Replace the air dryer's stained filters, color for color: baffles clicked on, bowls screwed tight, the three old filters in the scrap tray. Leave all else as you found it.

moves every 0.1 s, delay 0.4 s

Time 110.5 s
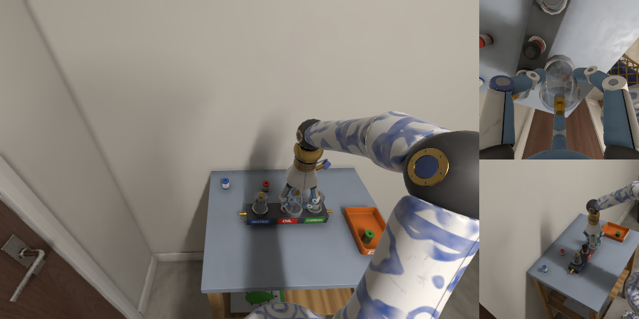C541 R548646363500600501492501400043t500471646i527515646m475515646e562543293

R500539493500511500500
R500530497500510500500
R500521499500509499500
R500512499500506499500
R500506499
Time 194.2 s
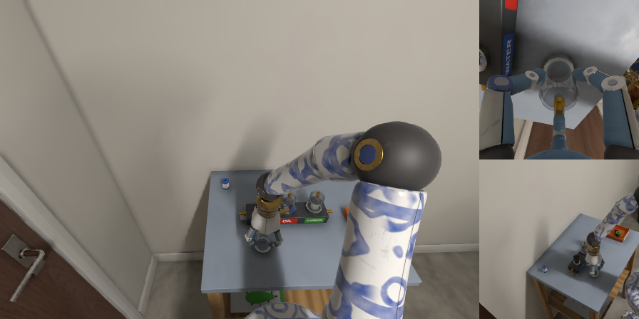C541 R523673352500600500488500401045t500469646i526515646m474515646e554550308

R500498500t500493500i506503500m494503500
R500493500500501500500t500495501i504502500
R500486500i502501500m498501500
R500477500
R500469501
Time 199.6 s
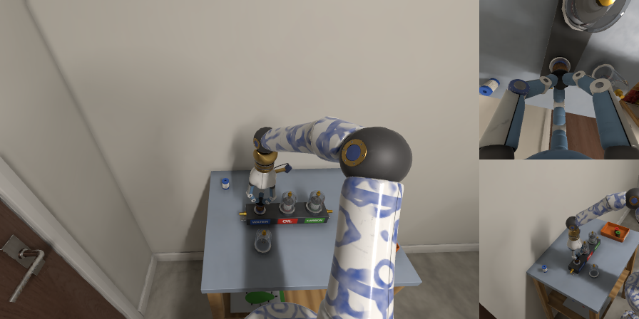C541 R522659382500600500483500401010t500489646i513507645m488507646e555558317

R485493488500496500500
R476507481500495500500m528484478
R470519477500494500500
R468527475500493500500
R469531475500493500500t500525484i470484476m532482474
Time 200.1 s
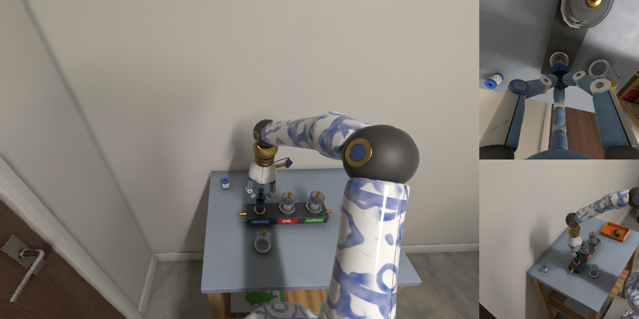C541 R520652381500600500485500401010t500489646i513507645m488507646e553554314

R471534477500493500500t500527482i467482472m534480470
R472535479500493500500t500530479i464480468m537479465
R478535483500494500500
R483534486500494500500
R490528491500494501500
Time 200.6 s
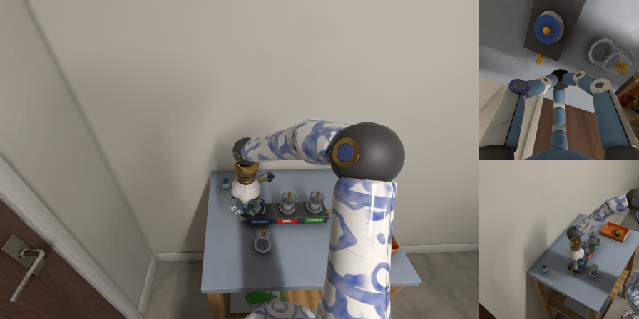C541 R505664369500600500496500400010t500489646i513507645m488507646e546556317

R495521496500495501500
R499512499500497500500
R500507500t500525484i468483475m532482473
Rt500521487i472486480m528484478
hold
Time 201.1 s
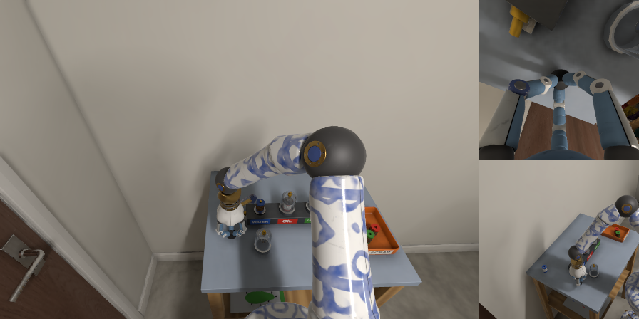C541 R496680362500600500508500400010t500489646i513507645m488507646e541562324

Rt500524485i469484476m532482474
Rt500527482i466482471m535480469
Rt500522487i472485479m529484478
R500500500500499500500t500508496i489494494m511494494
R500499500500498500500t500499500i501500500m499500500
Rt500499500i501501500m499501500
Rt500498500i501501500m499501500
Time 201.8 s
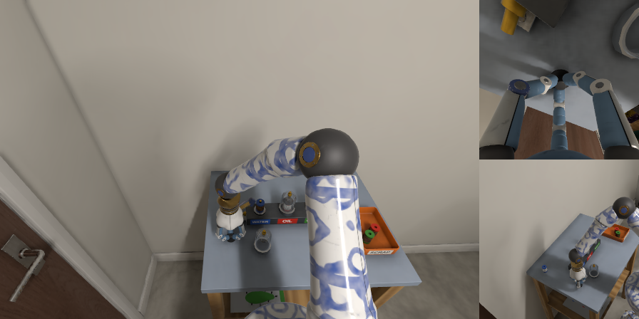C541 R495683362500600500510500400010t500489646i513507645m488507646e540563325

R501500500500501500500i501501500m499501500
Rt500493500i504502500m496502500
R500500500500501500500t500487500i511506500m489506499
R500499500500501500500t500487500m490506500
R500497500i506504500m493504500
R500494500t500496500
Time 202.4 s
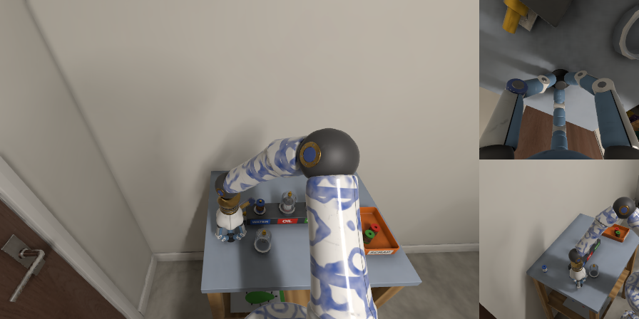C541 R495683362500600500511500401017t500486646i516509646m485509647e540563325

R500491500
R500487500
R502481502500503500500
R505474504500505500500
R514468511500507500500
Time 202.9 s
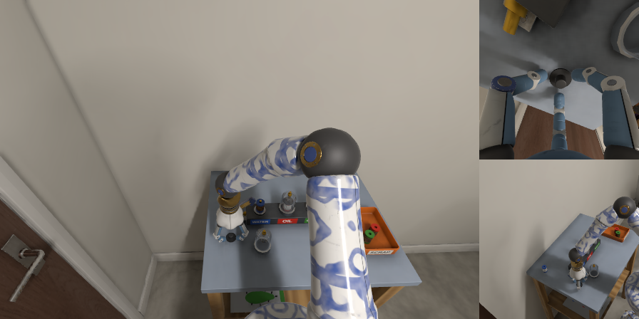C541 R495681362500600500510500400041t500471646i525515646m475514646e541562324

R522466517500508500500
R530468523500508500500
R534471526500508500500
R536477528499508500500
R536482528499508500500
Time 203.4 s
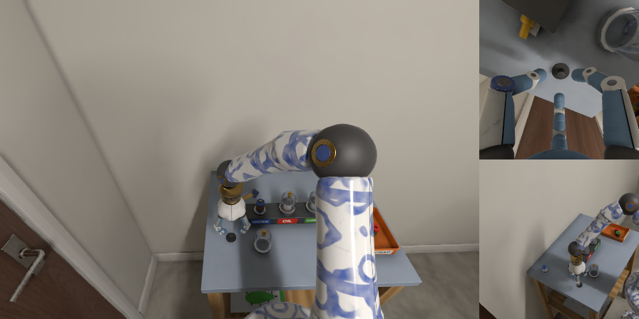C541 R499669365500600501502501400042t500471646i525515646m475515646e545556318

R532495525500507500500
R525507519500506500500
R514517511500504500500
R505521504
R500518500
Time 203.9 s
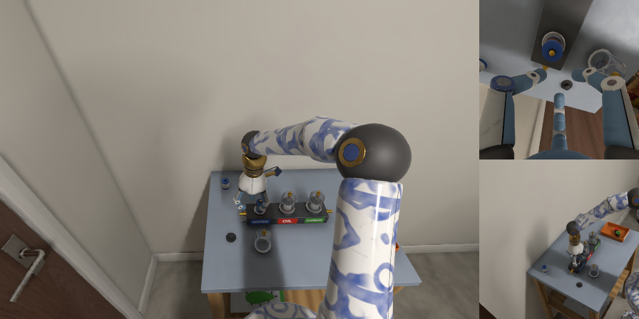C541 R517656378500600500487500401042t500471646i525515646m475515646e554556316

R499513499501500499500
R500507500
hold
hold
hold
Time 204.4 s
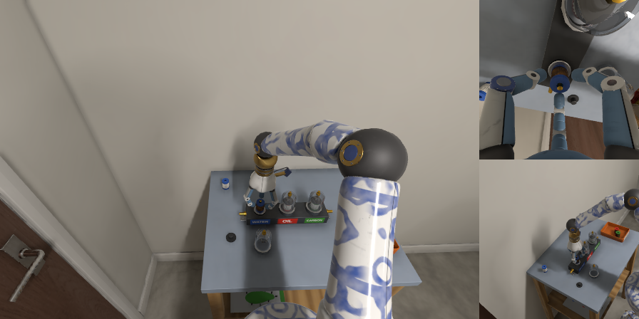C541 R522664382500600499483499402042t500471646i525515646m475515646e555560321

Rt500504500i497498500m504498500
hold
Rt500504500m504497500
Rt500504500i497498500m504497500
Rt500504500i497498500m504497500
Rt500504500i497498500m504498500
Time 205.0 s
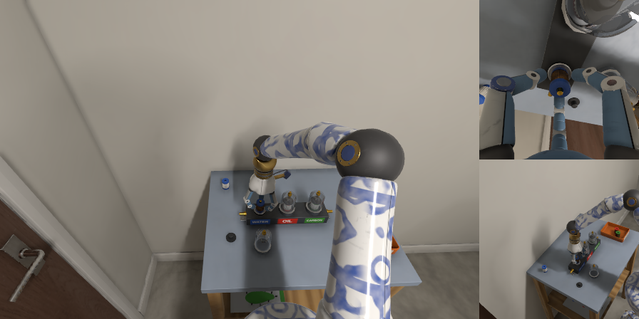C541 R522666382500600500483500402038t500473646i524514646m477514646e555561321

Rt500504500i497498500m504498500
Rt500504500i497498500m501500500
Rt500501500i498499500m503499499
Rt500505498i493496497m508495496
Rt500508496i488493494m513492493
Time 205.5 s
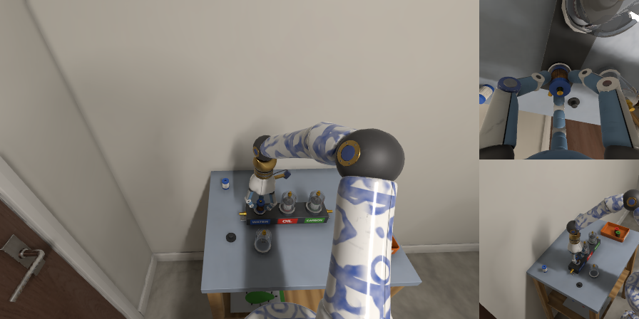C541 R522666382500600500483500402027t500479646i520511646m482510647e555561321

Rt500507497i491495496m510494495
R500497500
R500493500i491496496m510494495
R500487500
R500481499t500507497i491495496m511494495
R500475500
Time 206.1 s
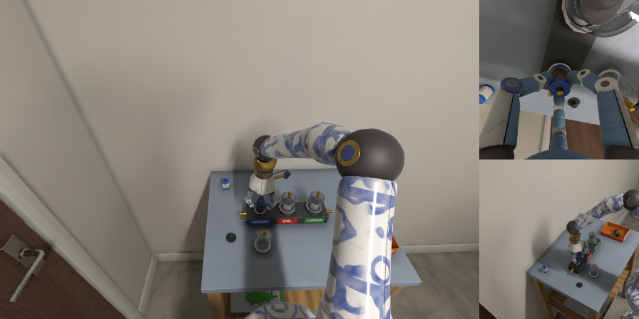C541 R522666382500600500483500402024t500481646i518510646m483510646e555560321

R500471500i490495496
R503464500500503500500i490495495
R508458499500508500500t500508496m512494494
R520458498499512500500i489494495m513493494
R533465497499513500500t500509496i488494494m514492493
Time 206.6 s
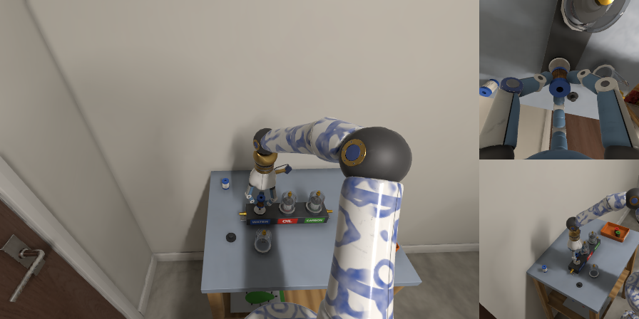C541 R522656383500600500483500402024t500481646i518510646m483510646e554556316

R545478496499514500500
R552489495500515500500
R555497494500516500500
R555502494500517500500
R554504495500518500500
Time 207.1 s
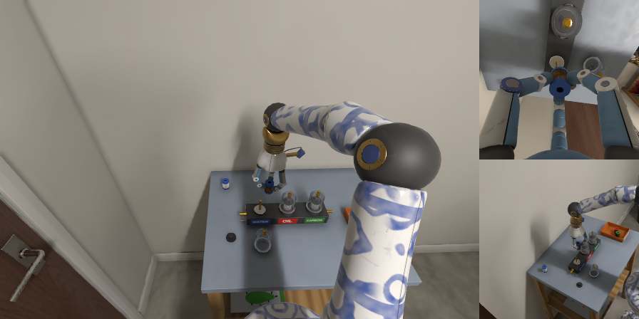C541 R533637381500600500466500406023t500481646i518510646m483510646e557549307

R554504495500518500500
R555505495499519499500
R555505494499519499500
R555505495500519499500
R554504495500519500500
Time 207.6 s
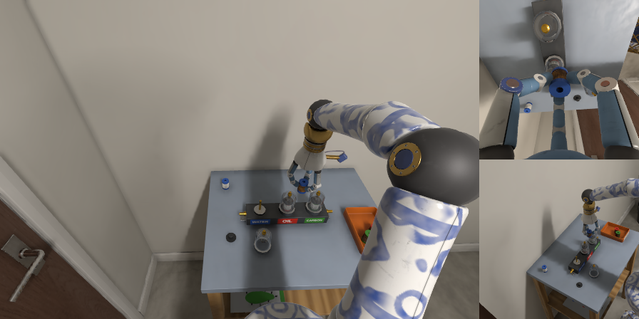C541 R561637379499600500439500420023t500481646i518510646m483509646e565548301

R553507495500519500500
R553510495500518499500
R550517495500517499500
R546526495500516499500
R537535496500515499500
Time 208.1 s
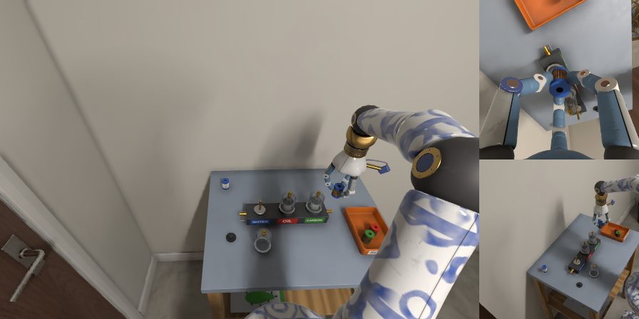C541 R590639376499600500416499446023t500481646i518510646m483509646e573552301

R525540498500515499500
R513538499500514500500
R506530499500514500500
R502517499501510499500
R500507500501505499500
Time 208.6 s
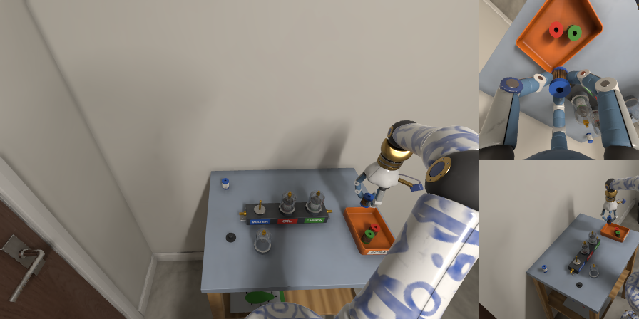C541 R613652373500600500404500473023t500481646i518510646m483509646e583560305

hold
hold
hold
R499508500
R498517500
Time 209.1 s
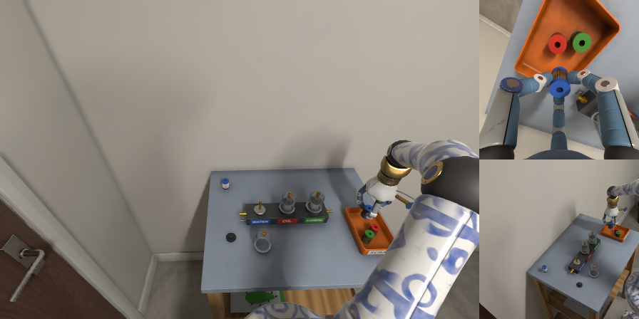C541 R615663373500600500401500490023t500481646i518510646m483509646e585563307

R499525500
R499527500
R500524500
R500518500i488495495m514493493
R500512500
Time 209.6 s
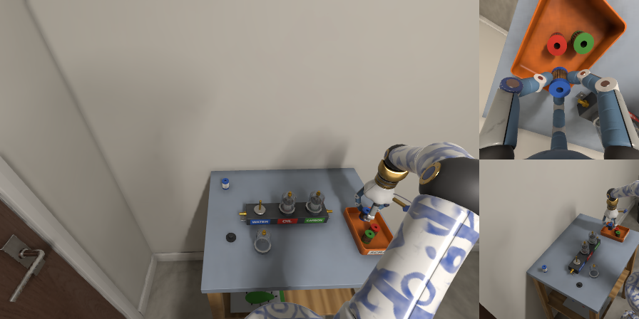C541 R615669373500600500401500490023t500481646i518510646m483509646e586566309

R500507500
R500503500
hold
hold
R500500500500499500500t500505498i494497497m507496497
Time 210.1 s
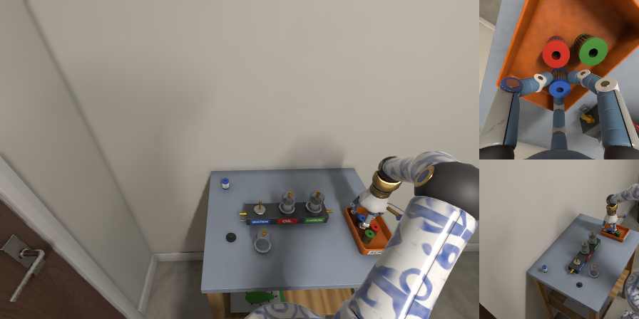C541 R615678373500600500401500490023t500481646i518511646m483510646e587570311

R500499500500498500500t500499500i499500500m501500500
Ri501500500m499500500
R500499500500500500500t500498500i501501500m499501500
R500499500500501500500t500498500i502501500m498501500
R500499500500502500500t500497500i502501500m498501500
R500495500t500495500i505503500m495503500
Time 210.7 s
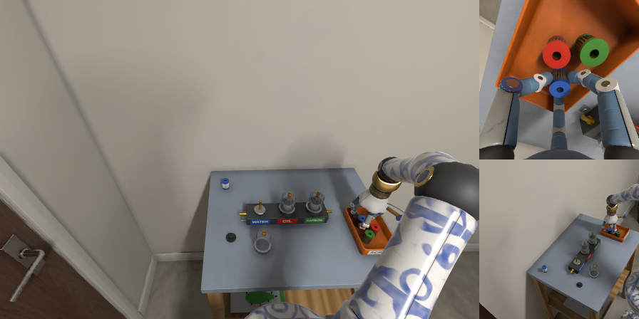C541 R615678373500600500401500488026t500480646i519511646m482510647e587570311

R500490500t500495500i503502500
R500484500
R500479500500499500500
R500469500500495500500
R499460500500492500500
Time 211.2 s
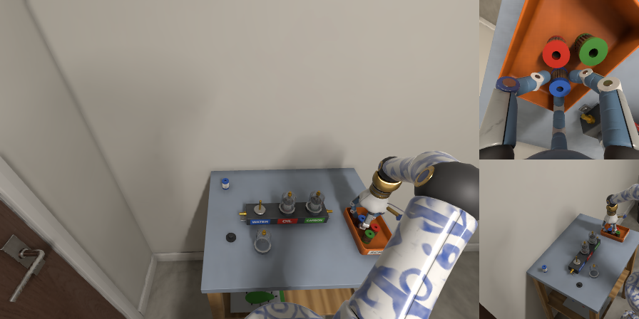C541 R615677373500600500401500490035t500475646i523513646m478512647e587569311

R498451500500490500500
R495447501500489501500t500499501
R487448505501488501500
R476455509501488501500
R463468514501487500500
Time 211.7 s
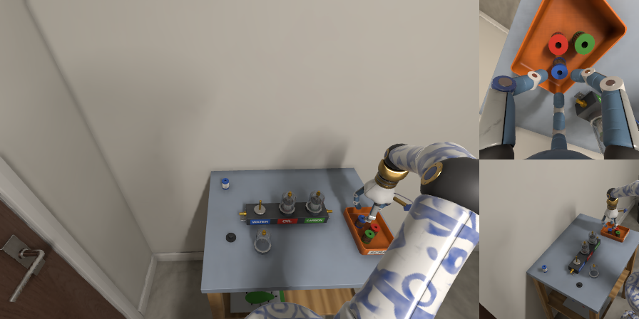C541 R615661373500600501402500482039t500473646i524514646m476514647e584561305

R453483517500487500500
R448496519500487500500
R447505520501486500500
R447509520501485501500
R447510519501485501500
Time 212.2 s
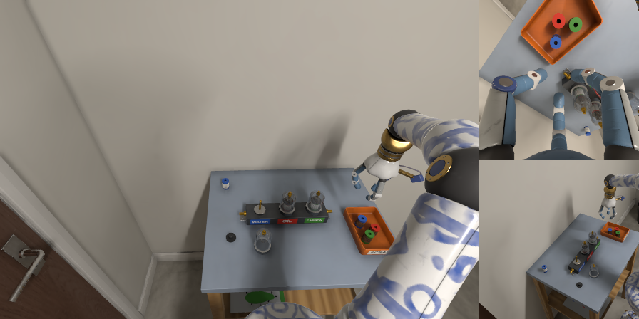C541 R603639378500600502408501461039t500472647i524514646m476514647e576554303

R447510519501485500500
R448510519502485500500
R448510519502484500500
R448510519502484500500
R447510519502484500500
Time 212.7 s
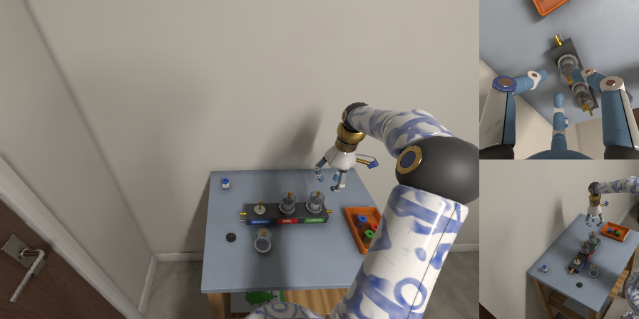C541 R575642388499600503421501439039t500472647i524514646m476514647e568555309

R447510519502484500500
R448510519501484500500
R448510519501485500500
R448510519502486500500
R447510519502486499500
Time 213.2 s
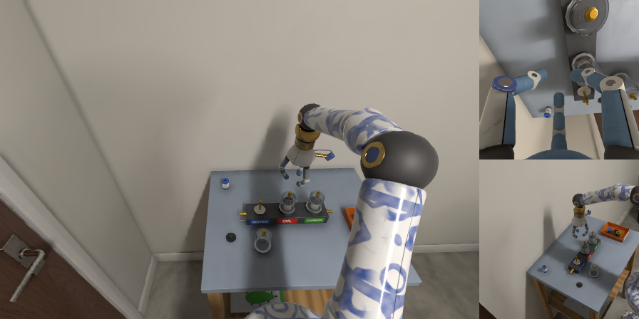C541 R547647398498600505442504419039t500472647i524514646m476514647e560561319

R447510520502486499500
R448511520502487500500
R449513519502487500500
R450516518502488500500
R455522516502489500500
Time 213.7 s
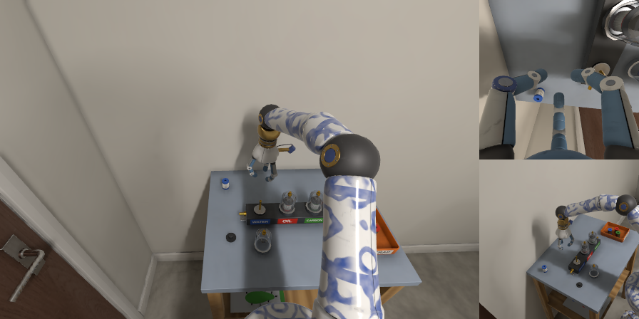C541 R520653408498600506465505406039t500472647i524514646m476514647e546572331

R463527514502489500500
R477526509502489499500
R488521505502490499500
R496511502502494500500
hold
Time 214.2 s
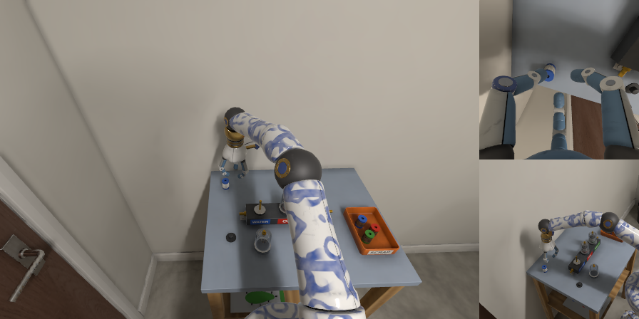C541 R495662417497600508487507401039t500472647i524514646m476514647e529590340

hold
hold
R499506502
R498513504
R497519505501500500500
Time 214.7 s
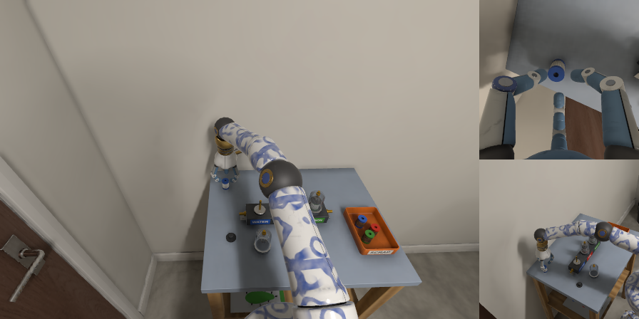C541 R490669419497600510499510400039t500472647i524514646m476514647e526595341

R498521504
R499519502501499501500
R500513501
R500507500501500500500
hold
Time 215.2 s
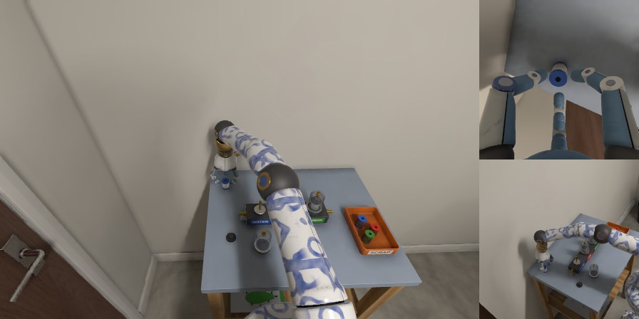C541 R489675421497599510498510401039t500472647i524514646m476514647e525600342

hold
hold
Rt500504500i499499501m503499500
Rt500506500i497498501m505498500
Rt500506499i496498500
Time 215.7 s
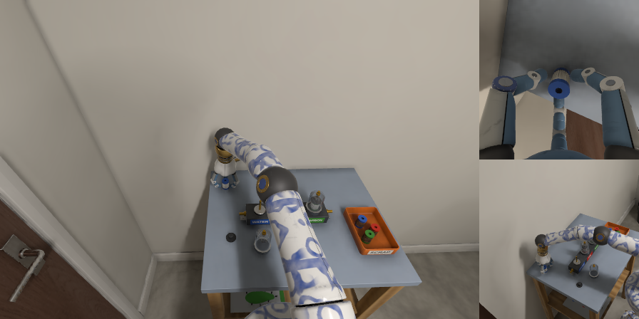C541 R489680421496599511499511401039t500472647i524514646m476514647e525601342

Rt500506500i495497500m505497500
Rt500506500i495497500m504497500
Rt500505500i495497500m505497500
Rt500502499i497498499m503498499
Rt500506497i492495496m508495496
Rt500510495i487492493m513492493
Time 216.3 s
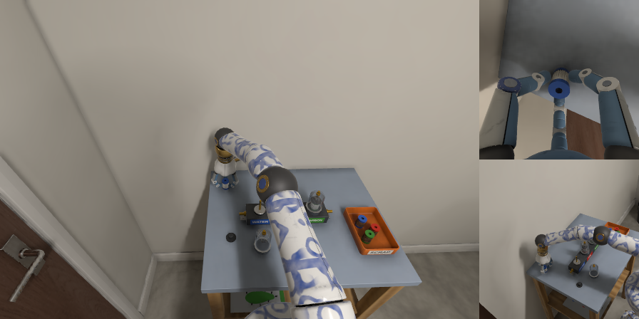C541 R489680421496599511499511401027t500479647i520512647m481511647e525601342

Rt500511494i486492492m514492492
R501498500
R502492498500501500500t500510495i487493493
R505484494500502500500t500510496
R512474486500503500500
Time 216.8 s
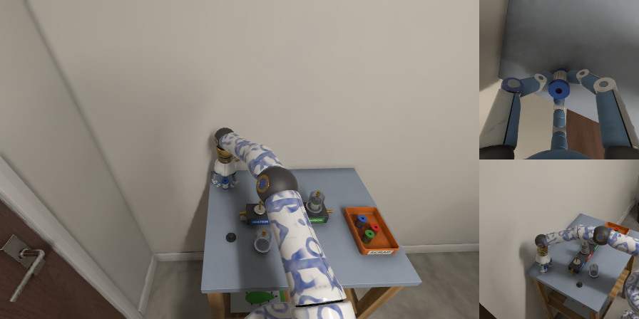C541 R489680421496599511499511401023t500481646i518510647m483510647e525601342

R520468478500503500500
R526466470500503500500
R529468466499504500500
R531471464499504500500
R532472462499504500500
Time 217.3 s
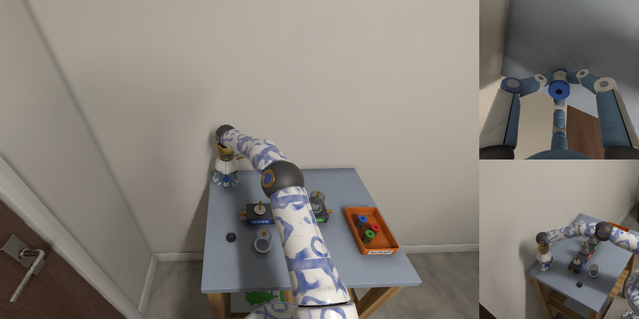C541 R492672418497599512496512401023t500481646i518510646m483510646e532587339

R533473461499504500500
R533474462499504500500
R532478463498503500500i486494494
R530485466498503500500
R522496475499503500500
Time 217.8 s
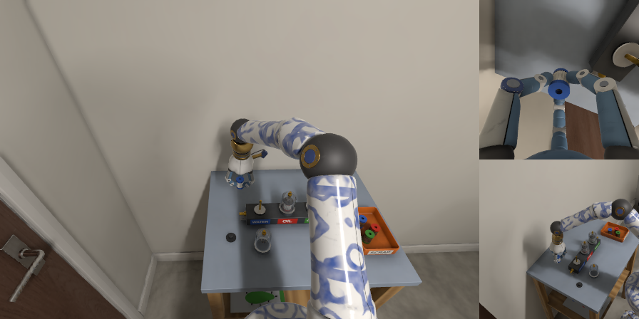C541 R507656400497599513489513401023t500482646i518510646m483510646e546562323

R513504484499503500500
R506506493
hold
hold
hold
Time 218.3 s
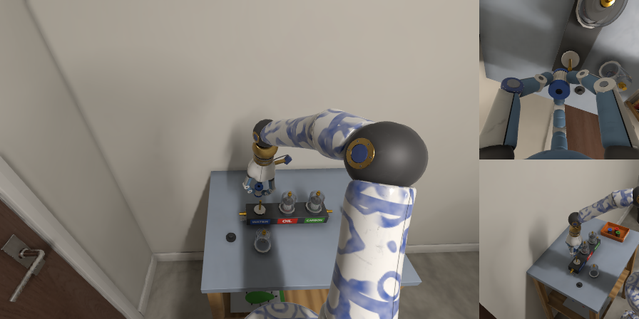C541 R521649384498599513483512402023t500482646i518510646m483510646e553550309

hold
R500502500499500500500
R500504501498500500500
R500506501498500501500
R500506501
R501505500499500500500
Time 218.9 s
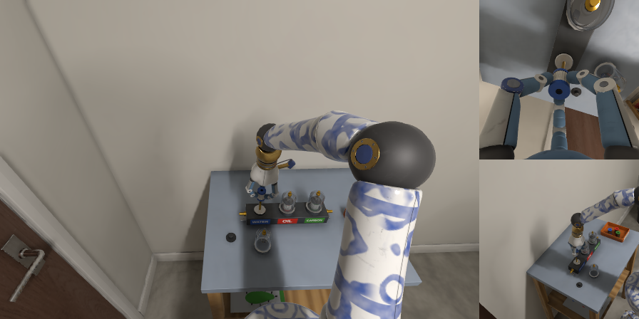C541 R522651382498599512482511402023t500482646i518510646m483510646e553550309

R500505500
R500506500
R500504500
hold
R500500500
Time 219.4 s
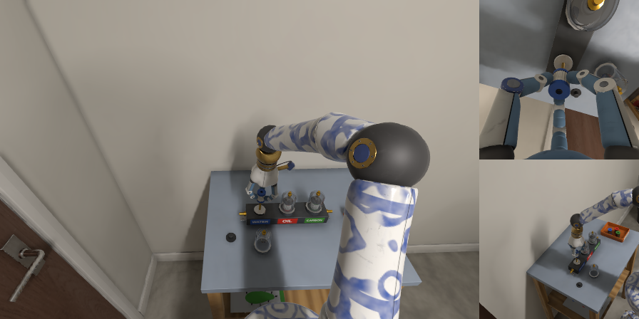C541 R523654383498600509482508402023t500482646i518510646m483510646e553552312

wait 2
R500504500
R500511500
R500517500
R500520500
R500519500
